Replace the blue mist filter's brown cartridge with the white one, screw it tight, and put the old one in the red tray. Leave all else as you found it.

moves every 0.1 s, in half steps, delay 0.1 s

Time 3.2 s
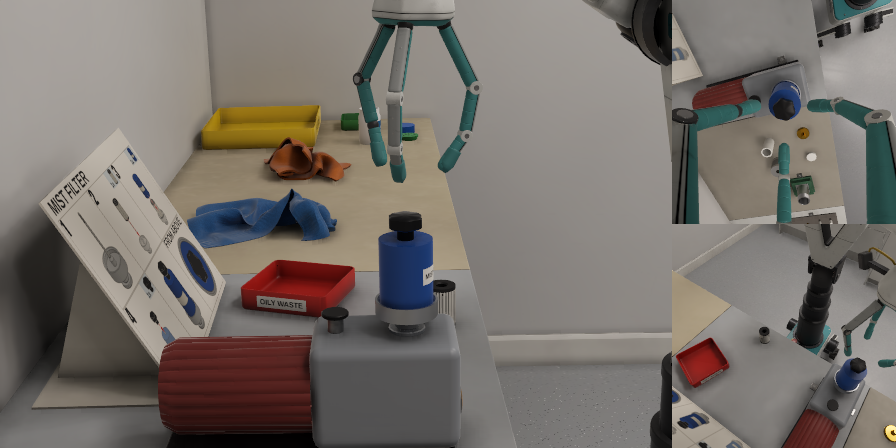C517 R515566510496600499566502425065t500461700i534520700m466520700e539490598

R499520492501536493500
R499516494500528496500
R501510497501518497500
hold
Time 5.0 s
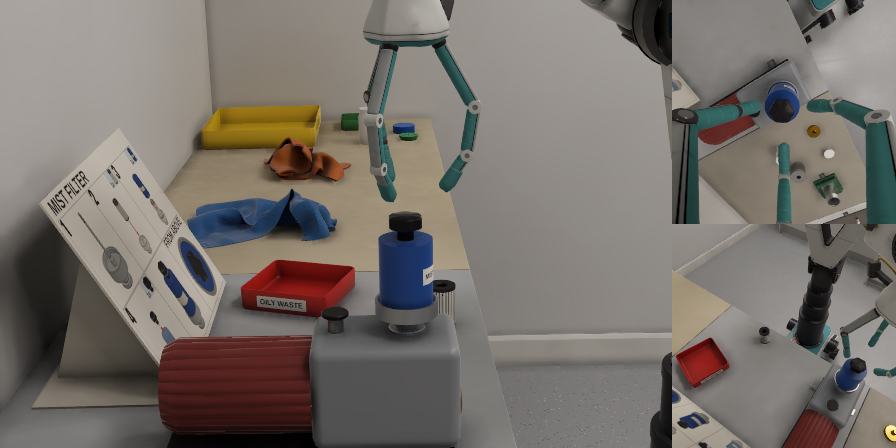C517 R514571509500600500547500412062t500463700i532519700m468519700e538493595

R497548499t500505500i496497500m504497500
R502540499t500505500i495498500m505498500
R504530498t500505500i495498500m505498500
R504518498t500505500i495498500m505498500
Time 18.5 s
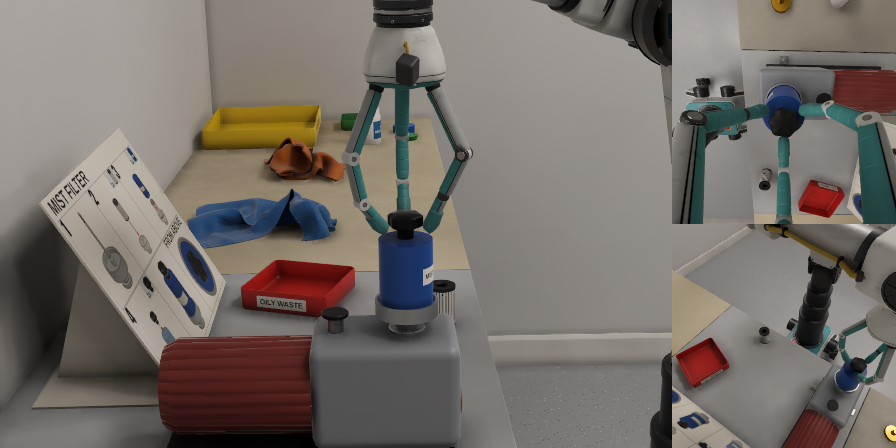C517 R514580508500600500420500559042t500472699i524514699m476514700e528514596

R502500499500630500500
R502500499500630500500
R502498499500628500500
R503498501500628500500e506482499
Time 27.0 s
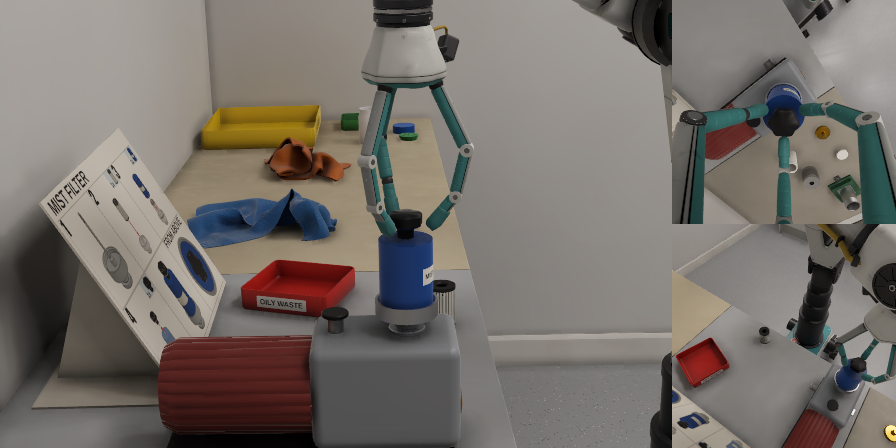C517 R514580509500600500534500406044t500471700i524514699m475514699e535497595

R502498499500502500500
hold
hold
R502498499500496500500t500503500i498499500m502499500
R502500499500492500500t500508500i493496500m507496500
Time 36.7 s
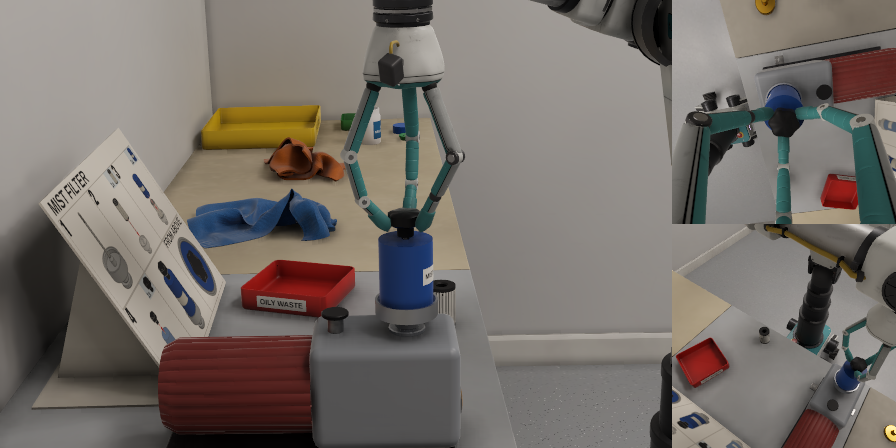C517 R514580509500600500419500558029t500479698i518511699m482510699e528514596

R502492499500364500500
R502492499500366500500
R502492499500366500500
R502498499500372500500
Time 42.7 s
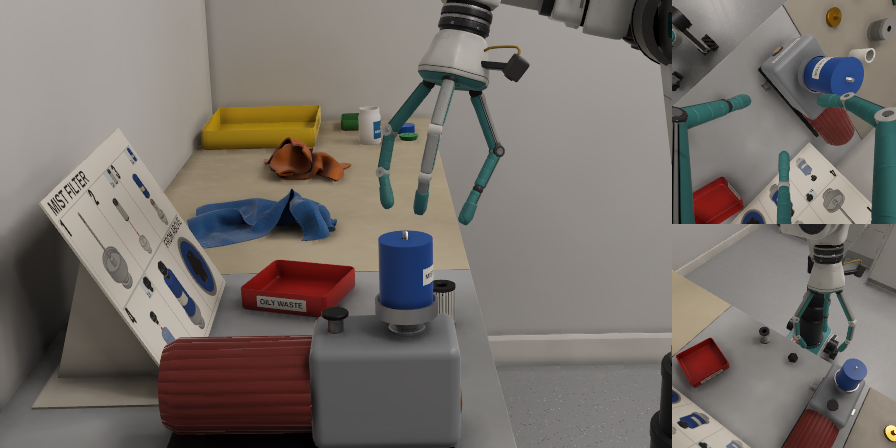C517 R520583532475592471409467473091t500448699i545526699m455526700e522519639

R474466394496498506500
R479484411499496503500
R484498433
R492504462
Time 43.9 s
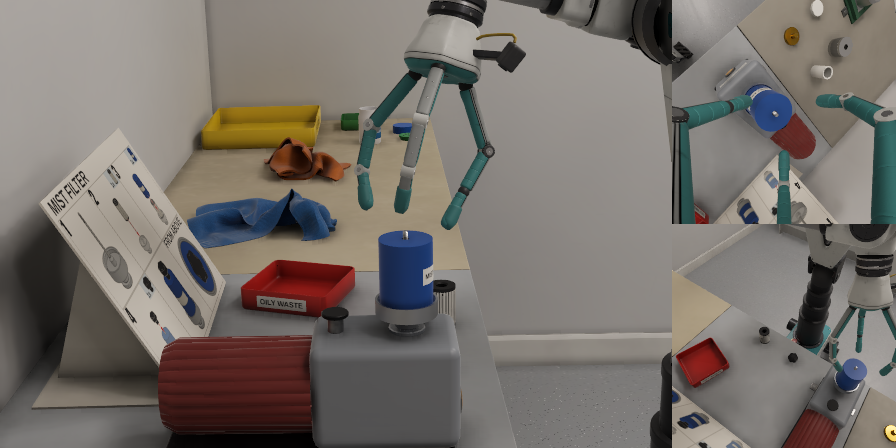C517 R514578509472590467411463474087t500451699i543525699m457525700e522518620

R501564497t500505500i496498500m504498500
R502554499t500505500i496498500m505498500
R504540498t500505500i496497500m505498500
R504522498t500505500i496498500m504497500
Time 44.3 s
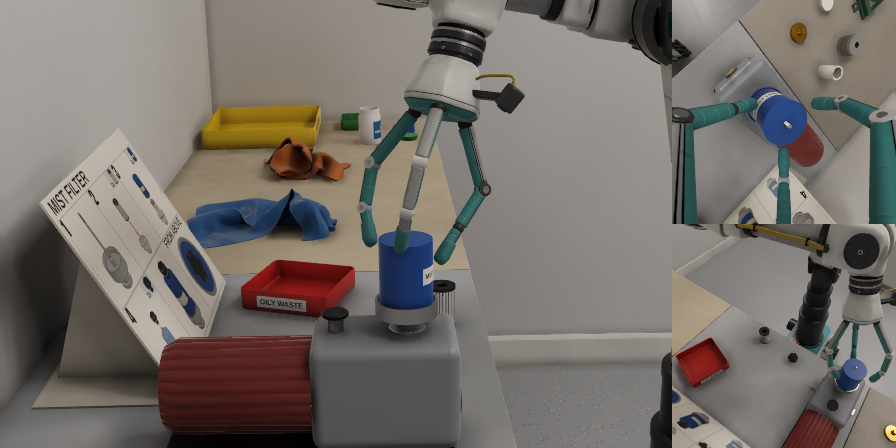C517 R514588509472590468411462474074t500457699i538522699m462522700e521523620

Rt500505500i496498500m504497500
Rt500505500i496498500m504497500
Rt500505500i496498500m505498500
R501498497t500505500i496497500m505498500
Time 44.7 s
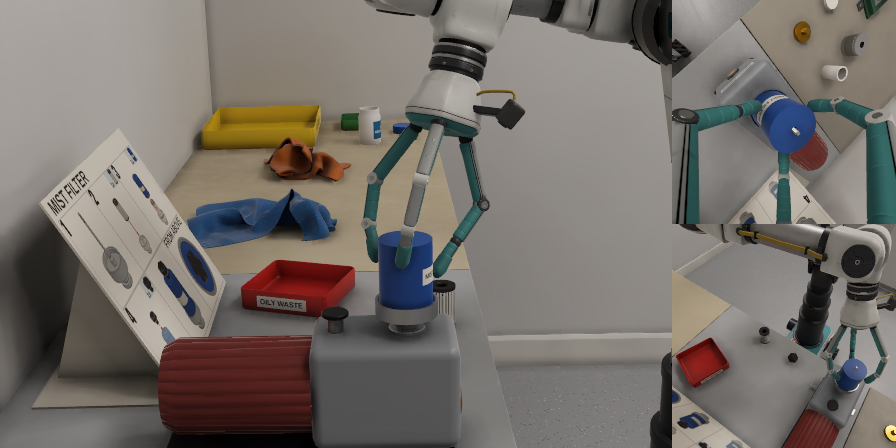C517 R514591509471590468411462474063t500463699i533519699m467519700e521524620

Rt500499500i496497500m505497500
Rt500501500i499499500m501499500
Rt500509498i491495498m509495498
Rt500517496i483491495m517491495
Rt500521495i476487493m523487493
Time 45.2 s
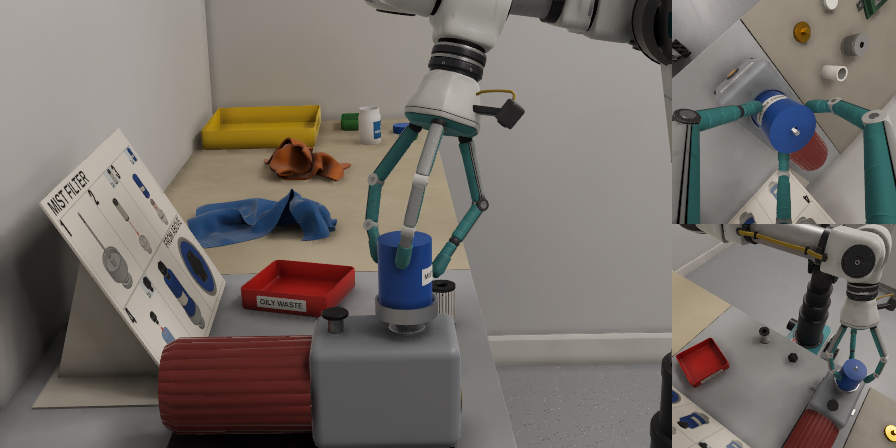C517 R514591509472590468411463474057t500464700i531518700m471517700e521524620

R501500497
Ri478487494m523486493
Rt500518496
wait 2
R501484497
R501468497
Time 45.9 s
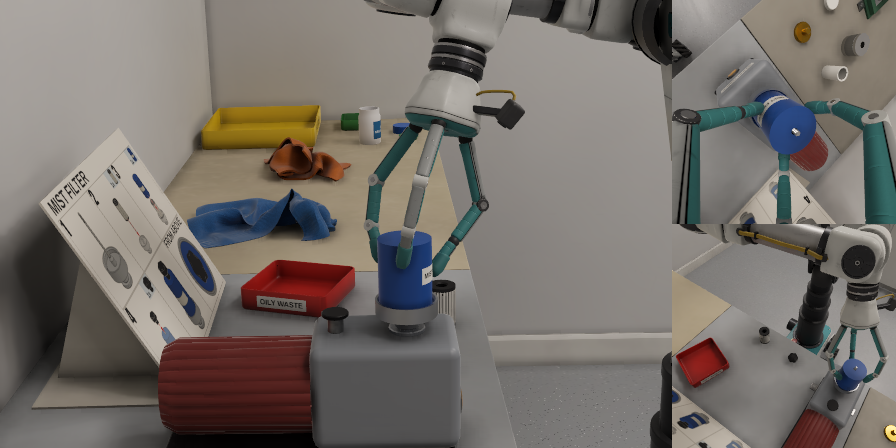C517 R514591509472590468411463473054t500466699i530517699m471517699e521524620

R501444497
R502428499
R504412498
R504406498
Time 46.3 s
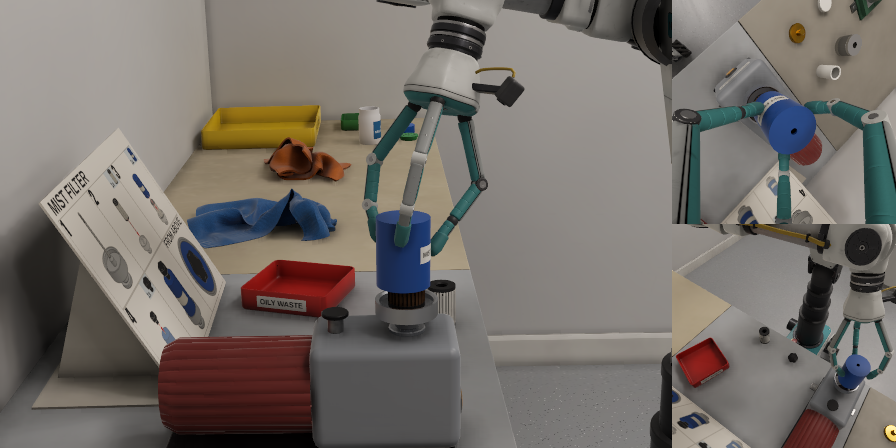C517 R514582509472590468411463474054t500466699i530517699m471517699e522519620

R503416497
R503434497
R503462497
hold
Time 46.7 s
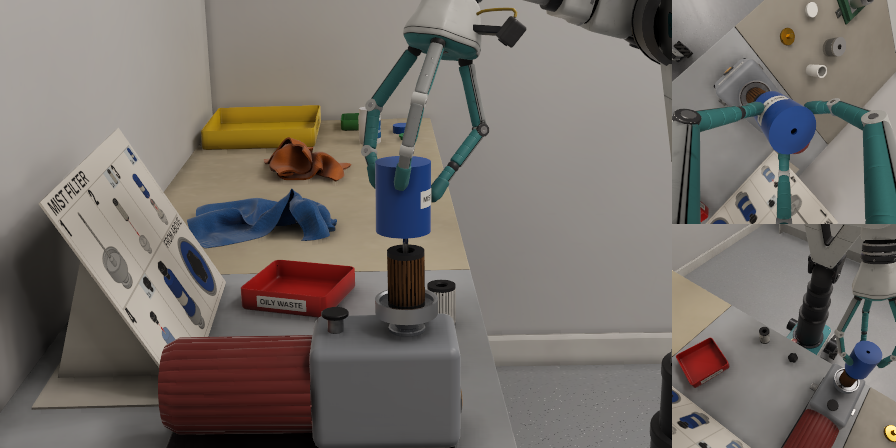C517 R514569509472590468411463474054t500466699i530517699m471517699e523514620

hold
R502498499
hold
R501496502
R496486515500502500500
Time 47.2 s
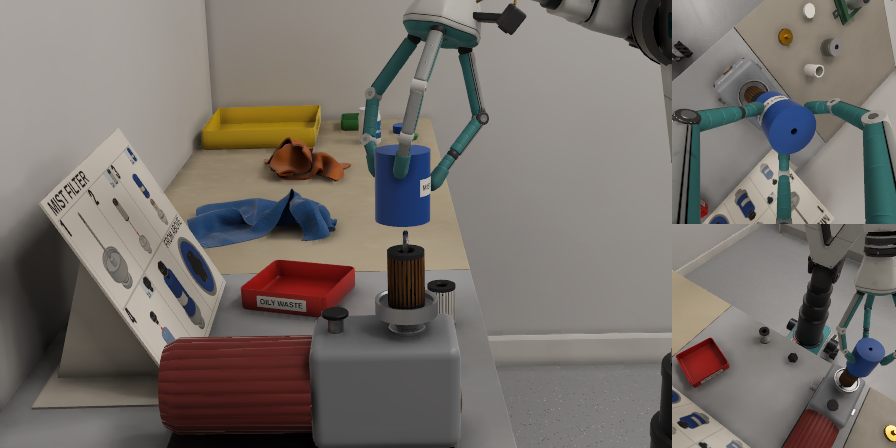C517 R514567509471590468411462474054t500466699i530517699m471517699e523513620

R487478536500504500500i479487494m522485493
R474490566499510498500
R464514589499514498500
R460544600501516497500
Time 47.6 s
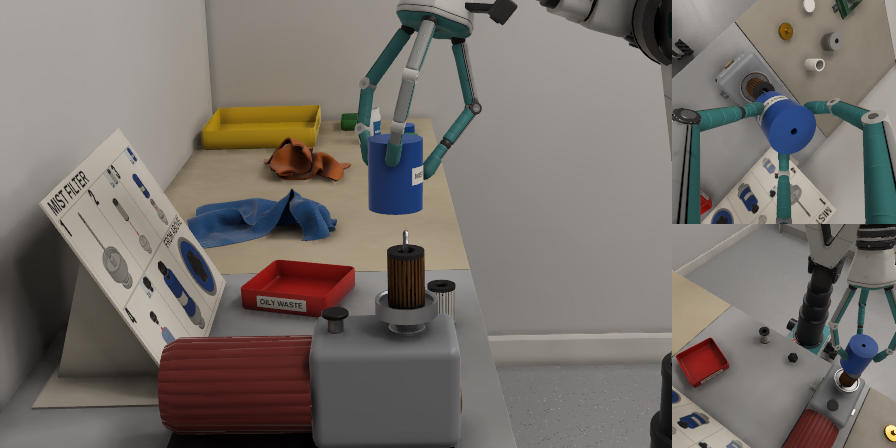C517 R511565514471590468411463476054t500466699i530517699m471516699e523512625

R461564597501516497500
R468578588501516497500e500540582
R470590578501516497500
R474600566502514499500
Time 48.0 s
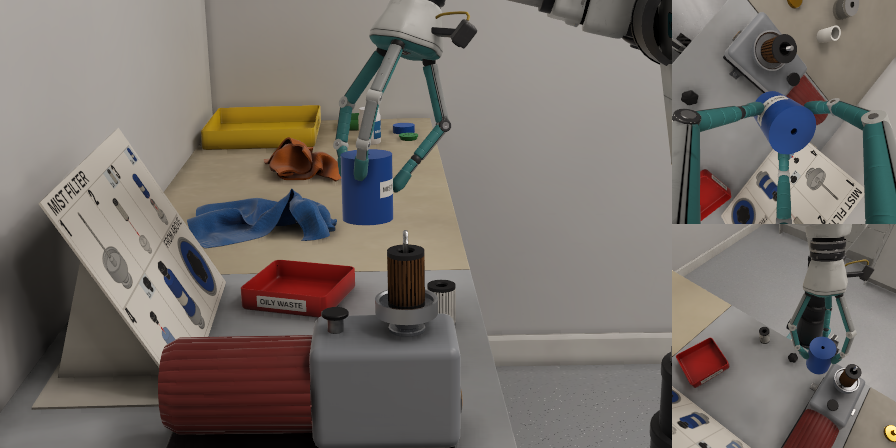C517 R504575532469591471408464485054t500466699i529517699m471516699e523518641

R477608558504514498500
R481614547504512500500
R486618539503512501500
R491622530503510501500
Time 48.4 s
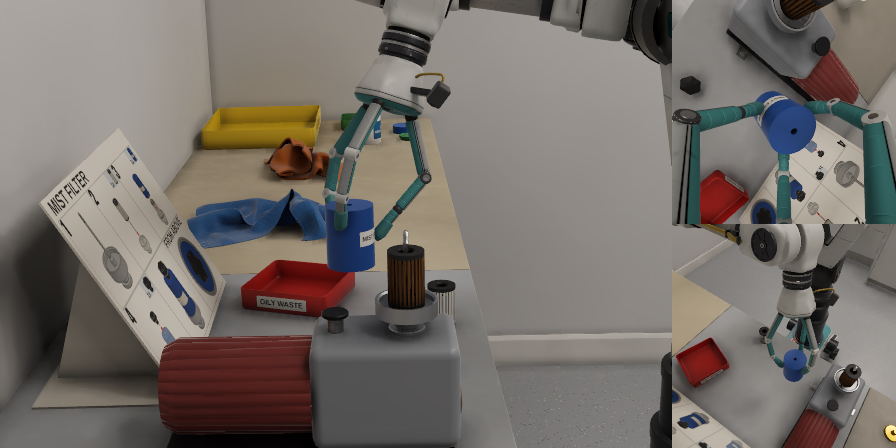C517 R499597545468591475407465493054t500466699i529517699m471516699e523530652

R494622522503508501500
R497620514503506501500
R499612507503506501500
R501592502
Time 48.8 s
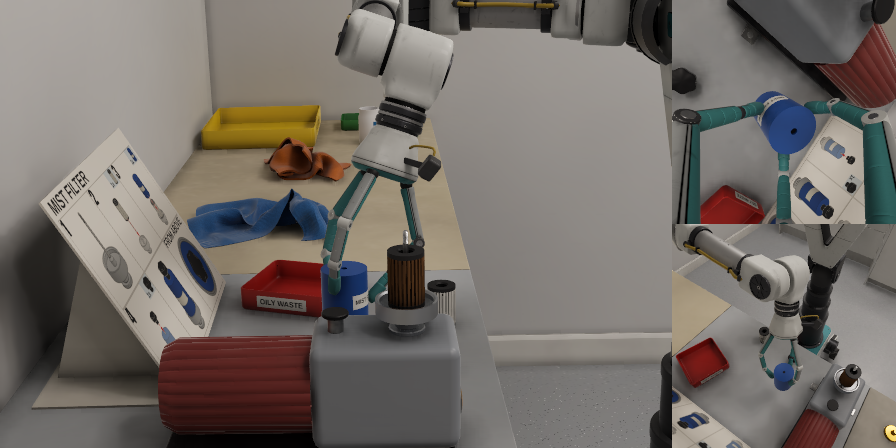C517 R497616549466591478407465497054t500466699i529517699m471516699e523538653

R500570500
R502548499
R502532499
R504516498
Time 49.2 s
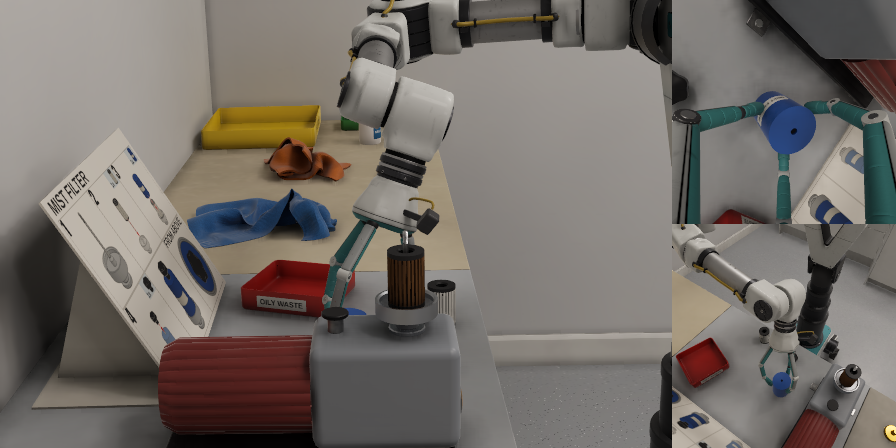C517 R497631549466591479407464498054t500466699i529517699m471516699e522546652

hold
hold
hold
Rt500513497i484490496m517488495
Rt500504499i495496499m506496499
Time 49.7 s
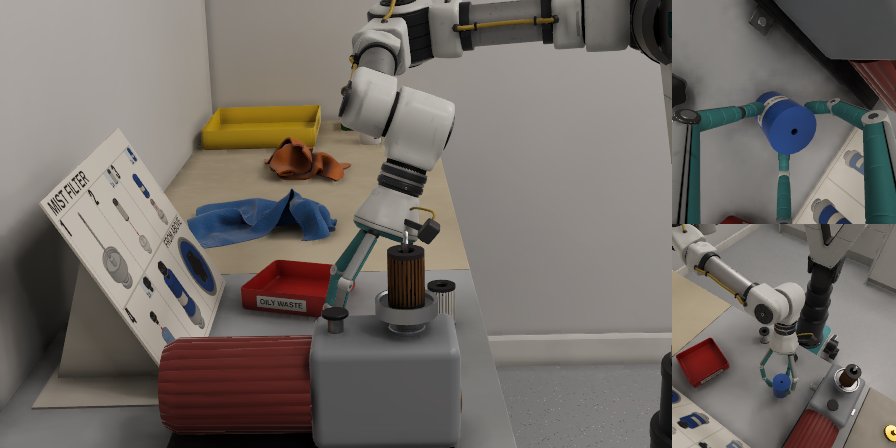C517 R497633549465591479407464498054t500466699i530517699m471517699e522547651

Rt500499500i501500500m499500500
R501498497t500499500i501501500m499501500
Rt500499500i501501500m498501500
R501496497t500498500i501501500m498501500
R501490497t500494500i505503500m494503500
R502480499t500491500i507504500m492504500
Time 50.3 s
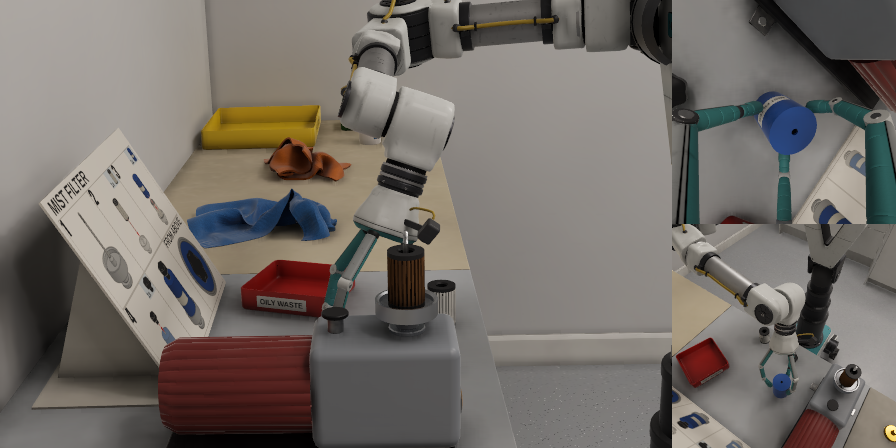C517 R497633549466591479407464498060t500464699i532519699m469518700e522547651

R502460499t500493501
R501438497
R503414492500498500500
R508396483500496500500
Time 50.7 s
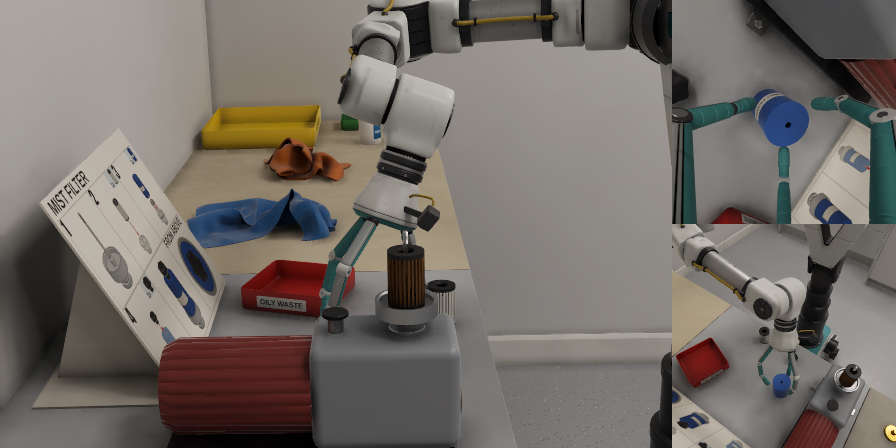C517 R497627549465591479407464498076t500455699i538522699m461522699e522544652

R516388467500492500500
R522388449500488500500
R527392436500486500500e494444455
R530396428499484498500e495444448
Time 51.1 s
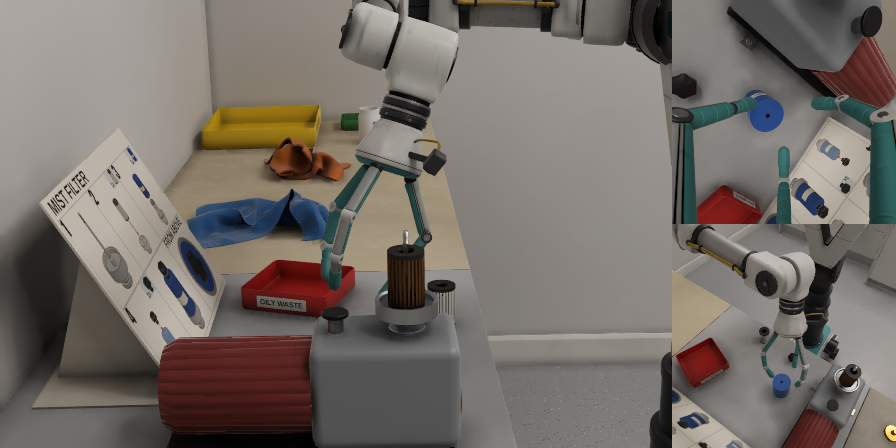C517 R499609545466591477407464494077t500455700i539522699m461522699e522535649

R534398422499482498500
R536402417497482499500
R537408414498482501500
R538414412498482501500
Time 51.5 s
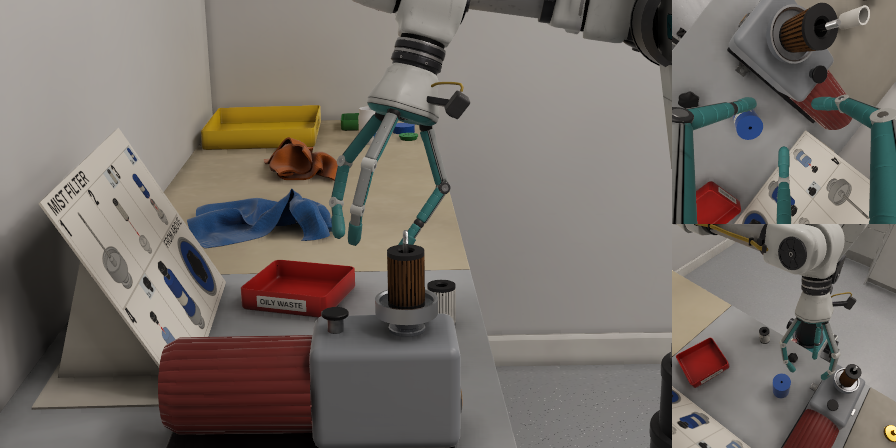C517 R504591531470591473407465485077t500455700i539522699m461522699e521525639

R539422409498482501500
R538438412498484501500
R532466428499488503500
R524496449
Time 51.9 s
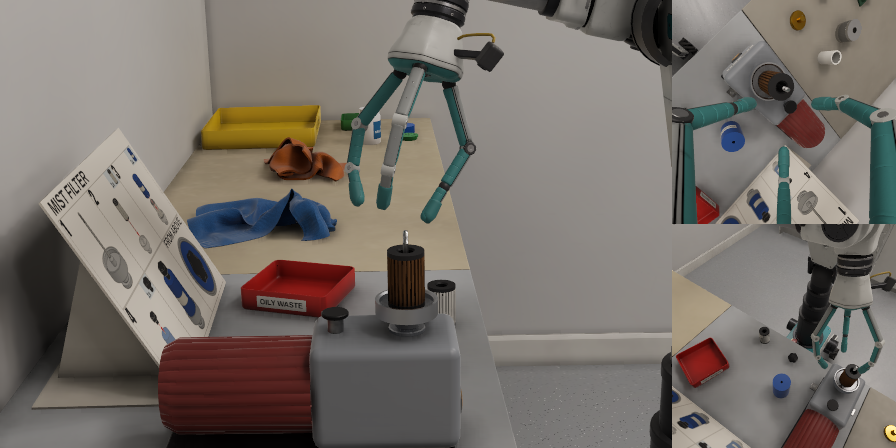C517 R511577516473591469410465476077t500455700i539522699m461522699e522518625

R512508471499496503500
R506506489500498500500
hold
hold
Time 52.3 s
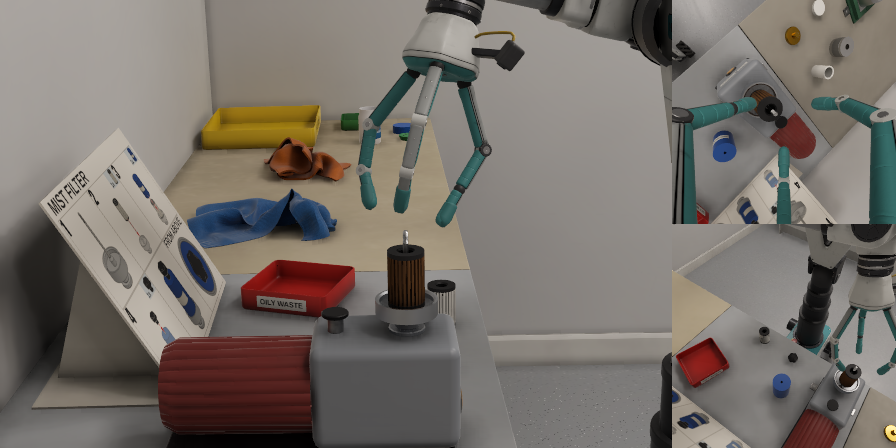C517 R514577509473591468411464473077t500455700i539522699m461522699e522518619

hold
R501526497t500503500i498499500m502499500
R500552496498500501500t500505500i496497500m504498500
R503574497t500505500
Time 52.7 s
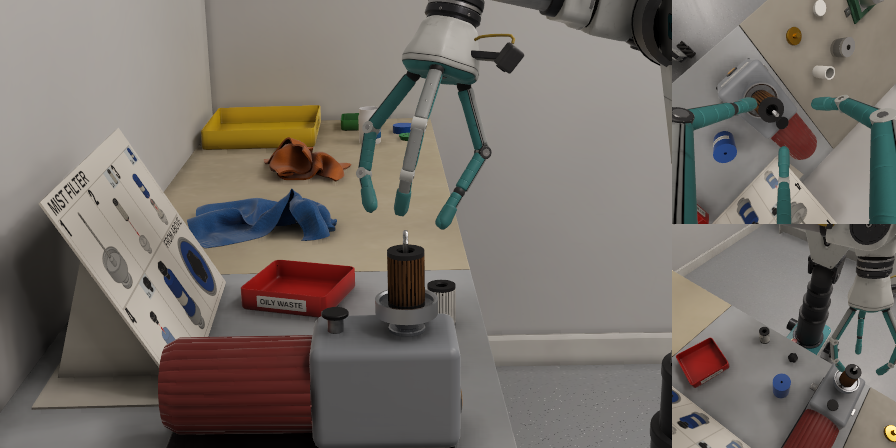C517 R514579509473591468411464472074t500457700i538522699m462522700e522518620

R503574497t500505500i496498500m504498500
R504562498t500505500i496498500m504497500
R503546497t500505500i496498500m504497500
R501526497t500505500i496498500m504497500
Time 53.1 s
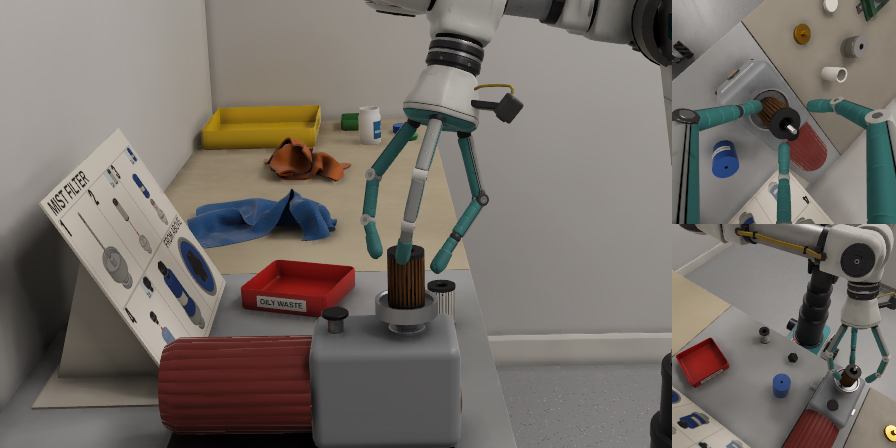C517 R514591509473591468411464473062t500464700i533519699m467519700e521525620

Rt500505500i496498500m505498500
Rt500505500i496498500m505498500
R504498498t500505500i496498500m505498500
Rt500506500i496498500m504497500
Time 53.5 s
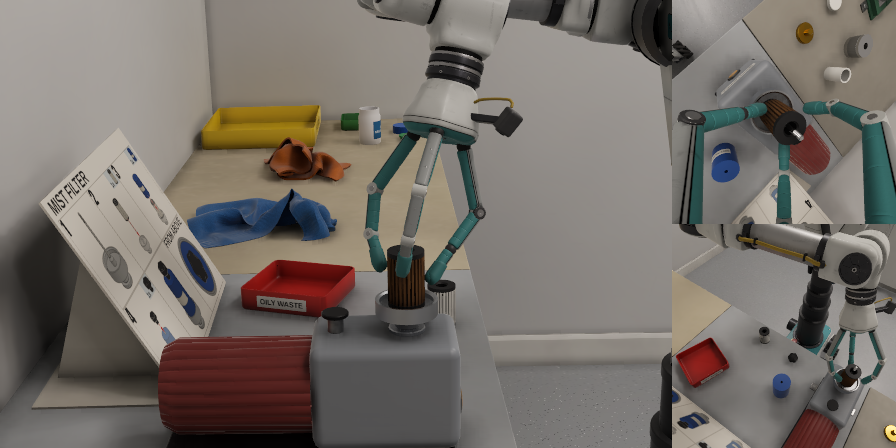C517 R514594509473591468411464473050t500470700i528516699m473516700e520526620

Rt500505500i496498500m504497500
Rt500506500i496498500m504497500
Rt500500499i496498500m505498500
Rt500499500i496497501m501500500
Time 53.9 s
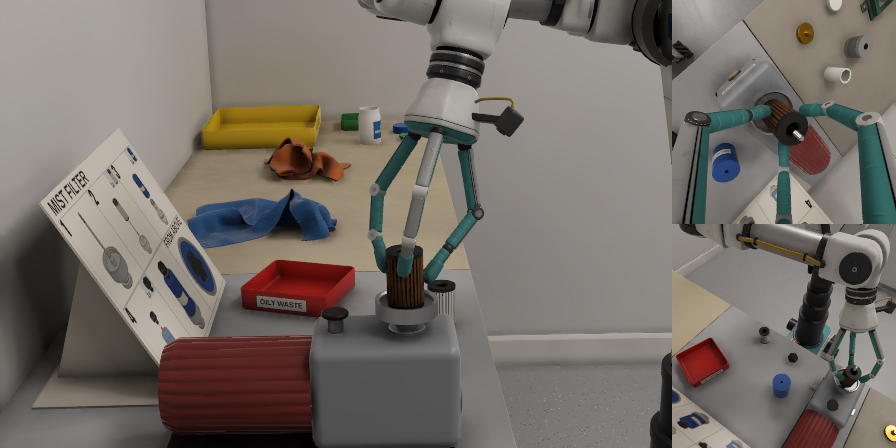C517 R514594509473591468411464473040t500475700i524514699m477513700e520526620

R501494497t500505498i497498499m505497498
R501472497t500514497i490494497m512493496
R501442497t500519495i483490494m519489494
R501412497t500518495i481489493m520488493
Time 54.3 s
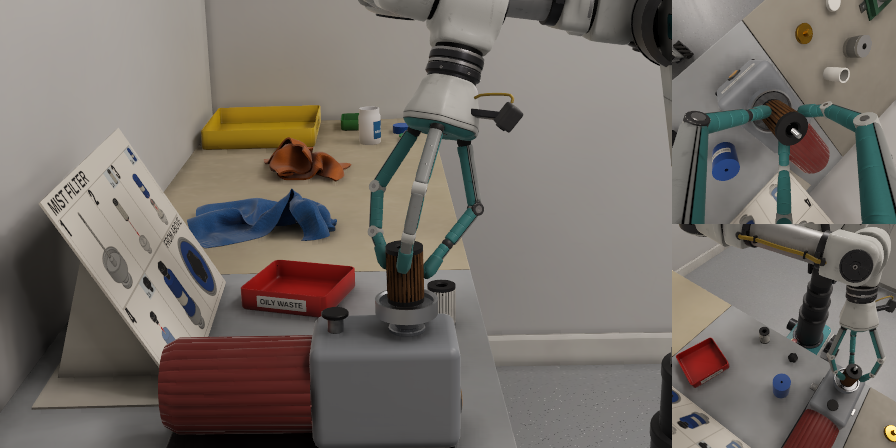C517 R514591509473591468411464473036t500477699i522513699m479513699e520526620

R503398501i481488493m519486493
R499396509500502500500i481488493m520485492
R495412524500506500500t500518495i479487493m522484492
R484454559502510499500
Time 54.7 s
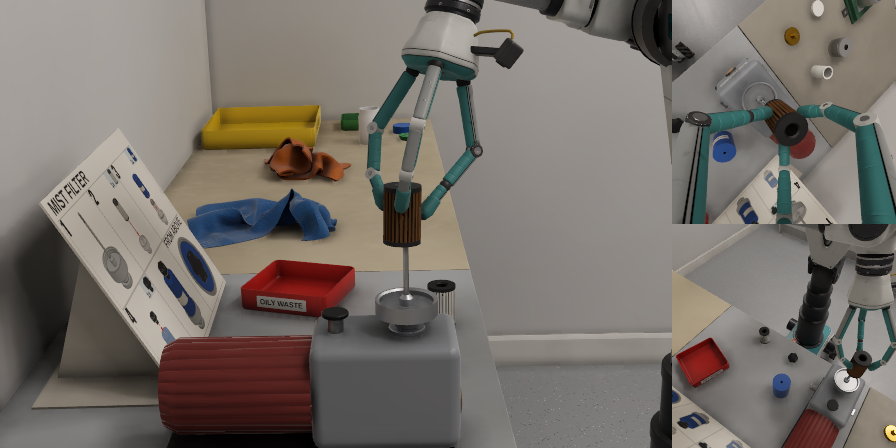C517 R514574510473591468411464473035t500477699i521513699m479513699e522518620

R472498592502516499500i480488493
R466532614501520497500
R464546620501522497500
R466550619503524497500
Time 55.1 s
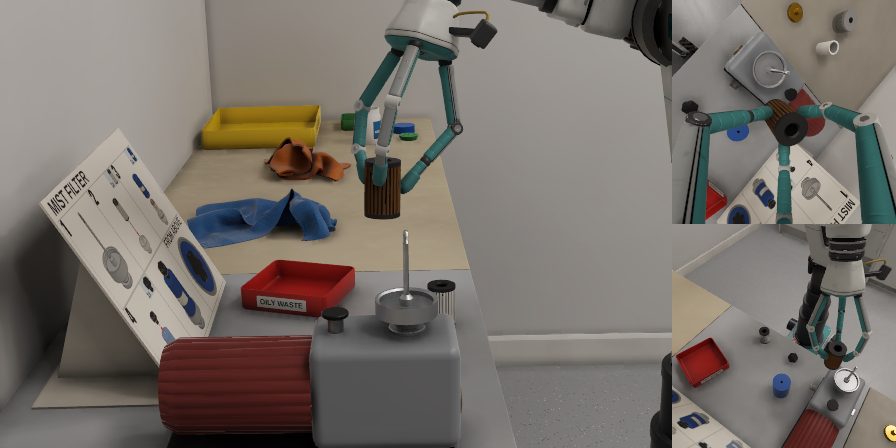C517 R508574526471591471408465482035t500478699i521513699m479513699e522516633

R467550616504524498500
R466552614504526498500
R466552613504526498500
R466552613504528498500
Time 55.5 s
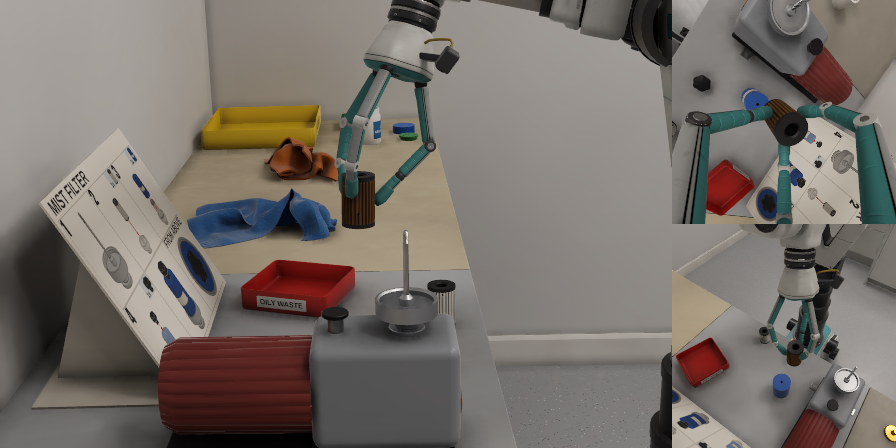C517 R502583547468592476406466496035t500478699i521513699m479513699e524522651

R466554614504528500500
R466556614503528501500
R466554614503528501500m521484492e538526588
R468556614501528502500e542526584
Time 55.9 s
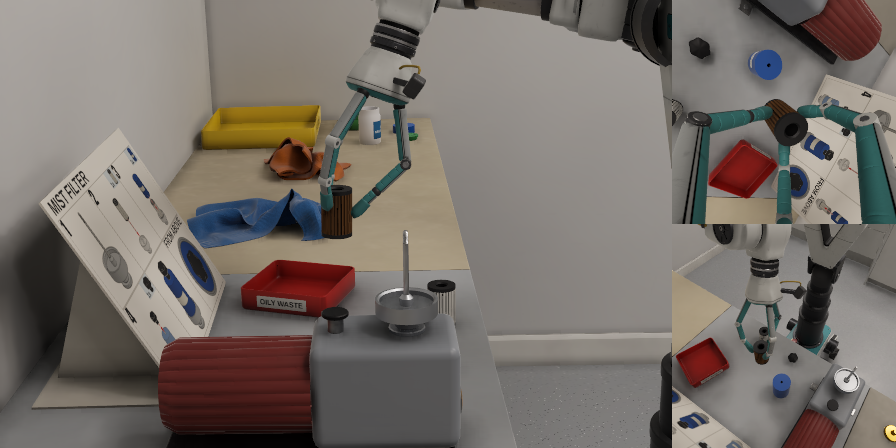C517 R494595571464592484407466513035t500478699i521513699m479512699e530528671

R467556612501528502500
R467558612501526502500
R467558612501526502500
R466558613501526502500
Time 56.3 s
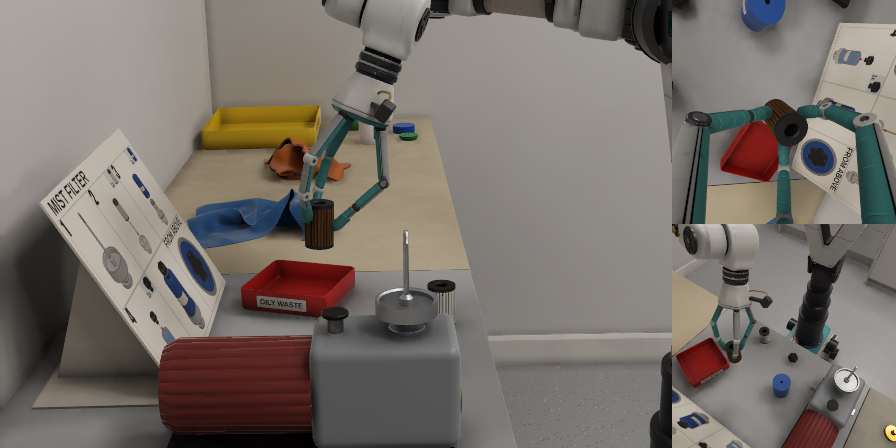C517 R489604590461592490410465527035t500478699i521513699m479512699e536532681

R467558610499526503500
R468558607500524504500
R472558601500522504500
R476548582499516503500
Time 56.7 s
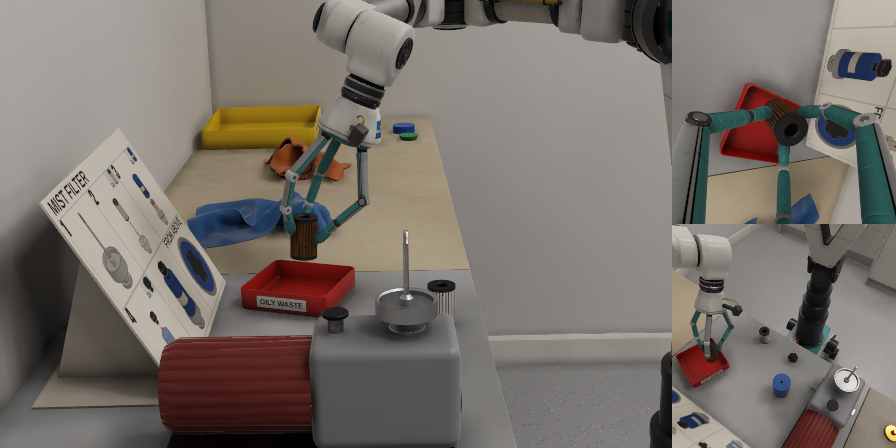C517 R482615610459591495416464540035t500478699i521513699m479512699e545538693

R484538559499512503500
R492522532
hold
hold
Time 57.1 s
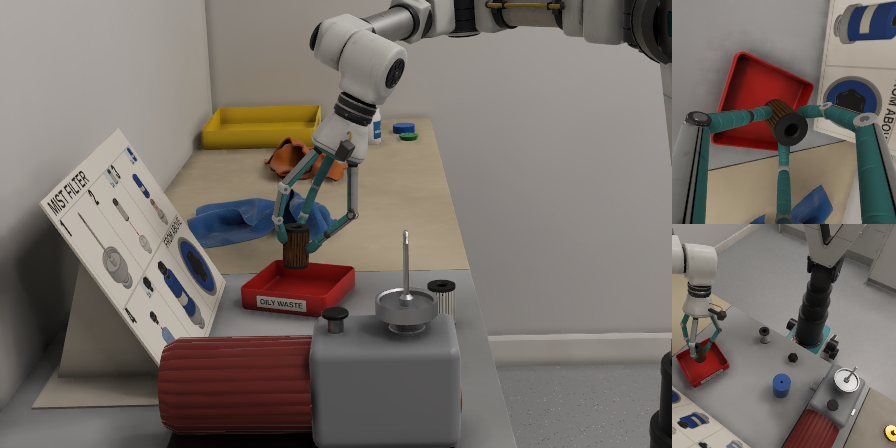C517 R479621620457590497419463546035t500478699i521513699m479512699e551542699

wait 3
R501496497
hold
hold
R501506497501500493500
R501520497503502488500t500517495i480487492m521483491
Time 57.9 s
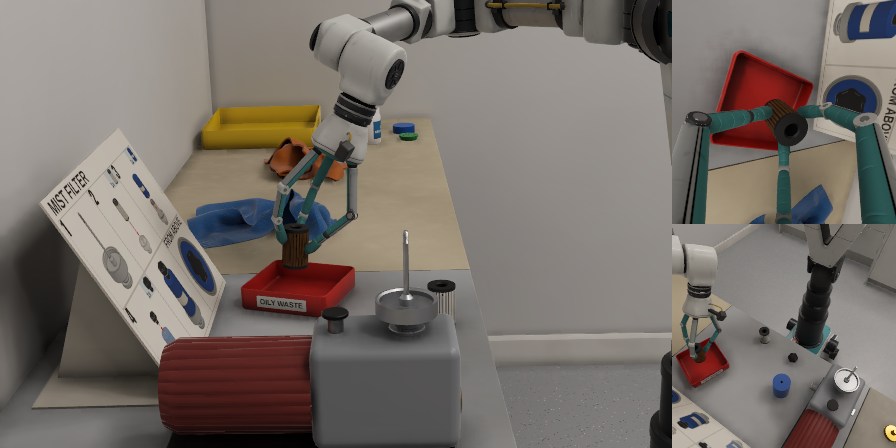C517 R479621620457590497419463546035t500478699i521513699m479512699e551542699

R501538497503502488500e482506484
R501548497502500490500
R504546498
R504536498i482487493m522485491
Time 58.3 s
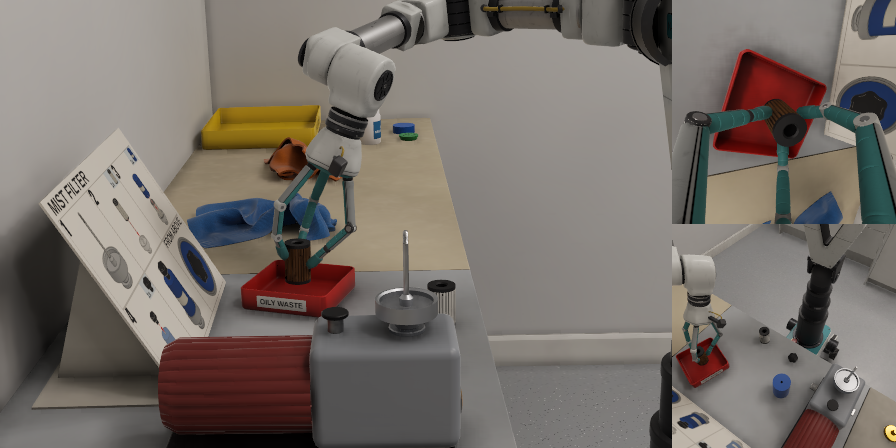C517 R479628620464593499417468546034t500477699i520513698m478511699e548543697

R503528497
R501522497
hold
R502504499
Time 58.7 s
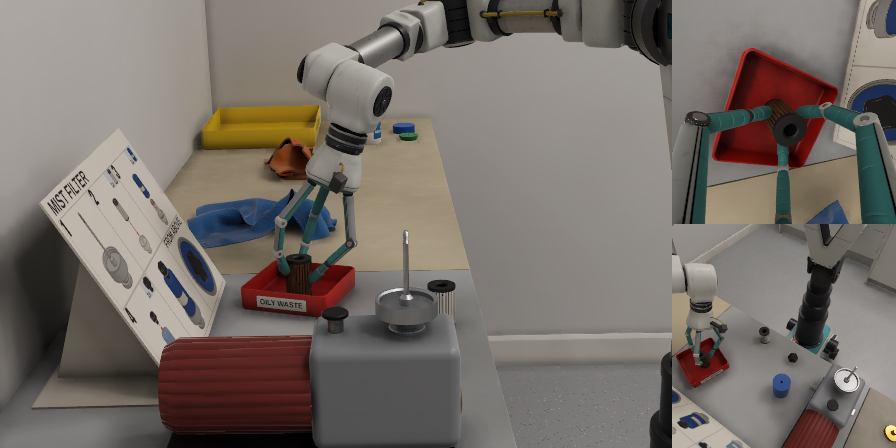C517 R479634620464593499417469546034t500477699i520512698m478511699e548545696

hold
hold
Rt500509498i490493497m511492497
Rt500499500i499500500m500499500
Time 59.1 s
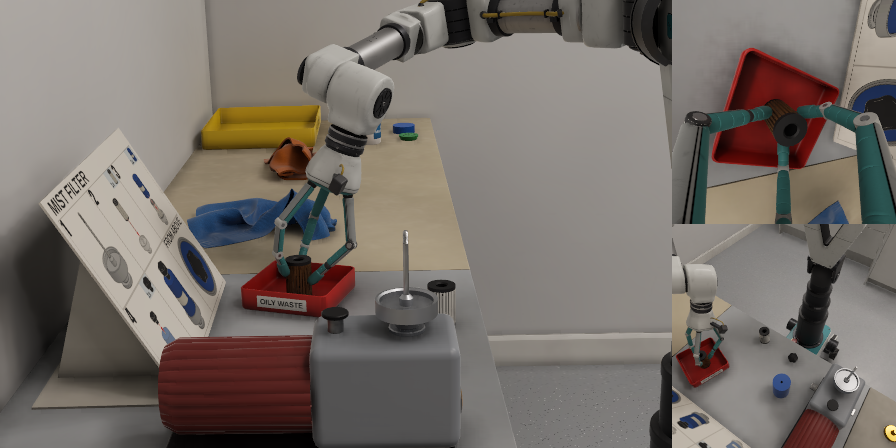C517 R479634620464593499417469546035t500477699i520512698m479511699e548546696

R501498497i501500500m499500500
Rt500499500i501501500m499500500
R501496497t500499500i501501500m498501500
Rt500498500i502501500m498501500
R502488499t500490500i507504500m493504500
R502478499t500486500i512507501m489507500
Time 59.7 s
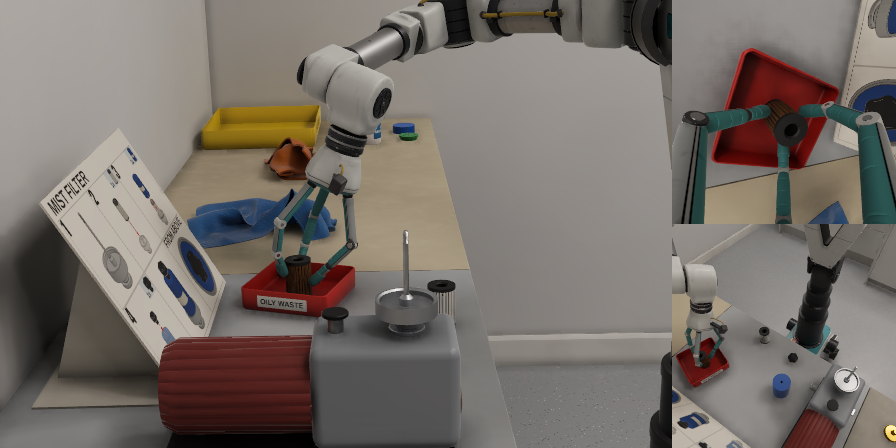C517 R479634620464593499417469546041t500474699i523514699m476513699e548546696

R502456499t500486500i512507501m489507500
R505438496
R522426486501490497500
R545430474502478495500
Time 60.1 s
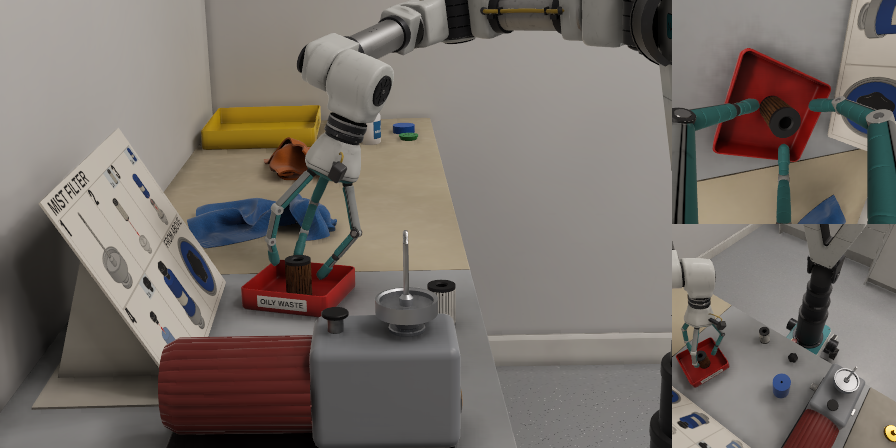C517 R479628620464593499417469546071t500458699i536522700m464521699e548543697

R564448466502466495500i501500500m499501500
R573468462502458495500
R574482460499456494500
R571488459499454494500
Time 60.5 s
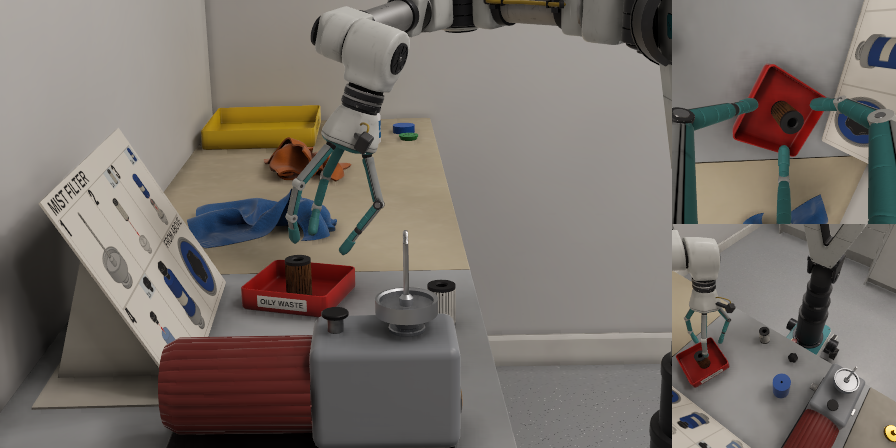C517 R489619615467594494409470530073t500457699i537522700m463521699e551540699

R569492462498454496500
R568496465498454496500e516500513
R566498465498454496500e518500516
R563498464497454499500
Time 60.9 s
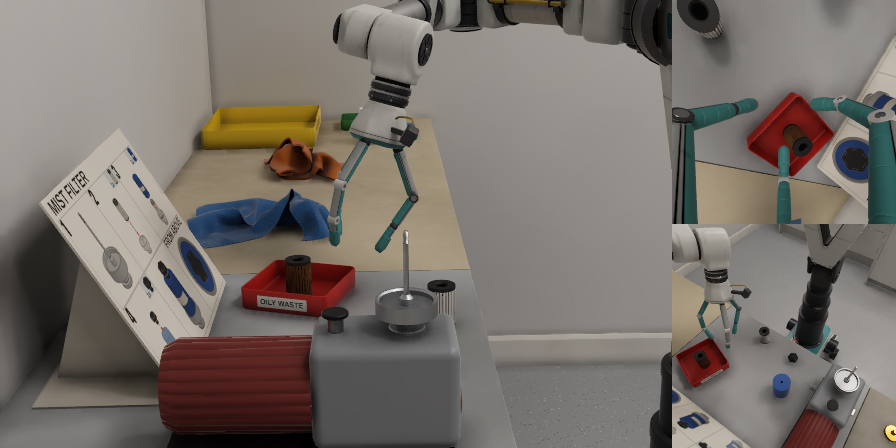C517 R501617608473595485404473504073t500457699i537522700m463522699e553540701

R563498464496454500500
R566500465496454502500
R566502465496454502500
R569502462497454503500
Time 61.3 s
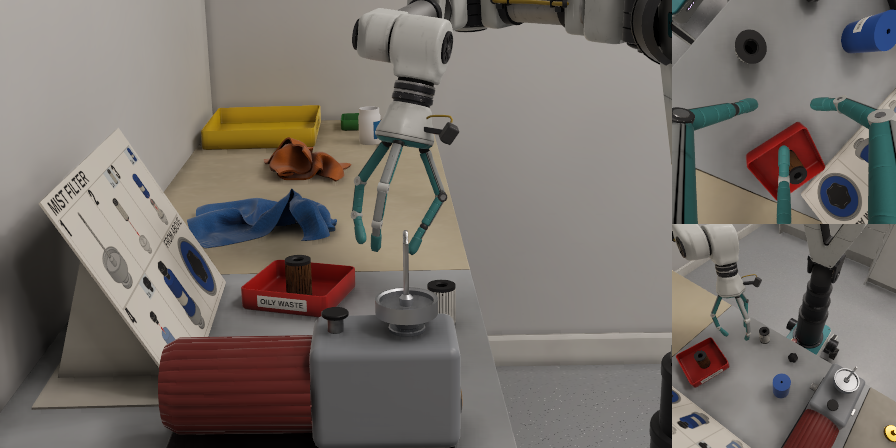C517 R514617601479595475407473474073t500457699i537522700m463522699e555541703

R570504461495456504500
R569508462495460504500
R558512469495466504500
R545512474497474503500
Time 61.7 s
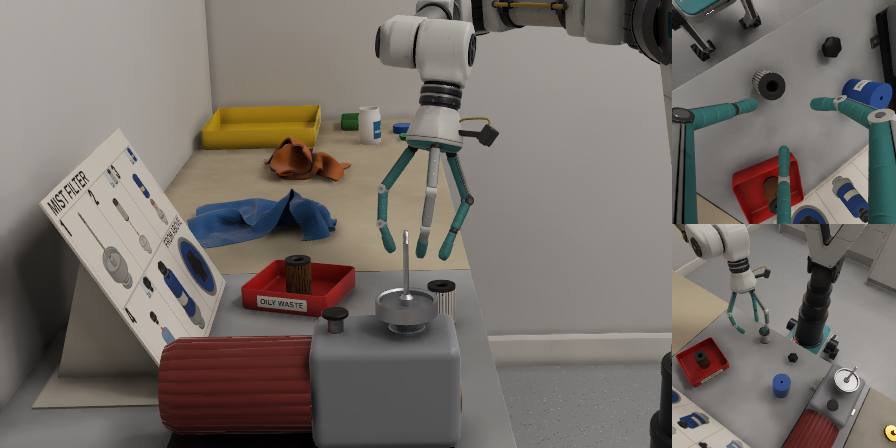C517 R525618595483594469417470454073t500457699i537522700m463522699e556542703

R528508484e504502505
hold
hold
hold
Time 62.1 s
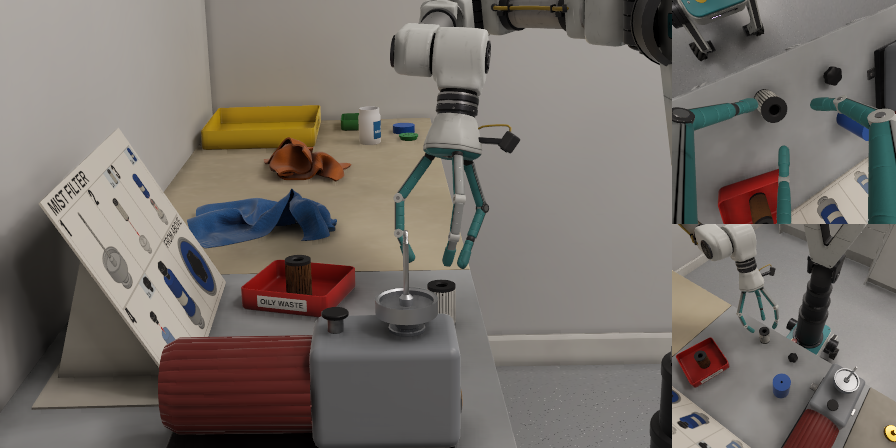C517 R531620591486593466423468445073t500457699i537522700m463522699e555543703

R505522496t500503500i498498500m502499500
R505546496t500505500i496497500m504498500
R505564496t500505500i496497500
R503564497498500501500t500505500i495498500m504497500
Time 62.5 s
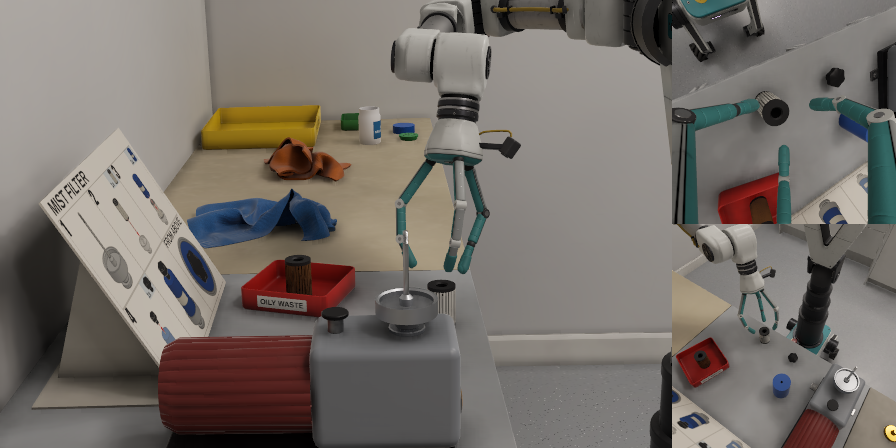C517 R531624591486593466423468445069t500460699i536520700m464521699e555545702

R503552497t500505500i495498500m504497500
R501538497t500505500i495498500m504497500
R501520497t500505500i495497500m504498500
Rt500505500i495497500m504498500
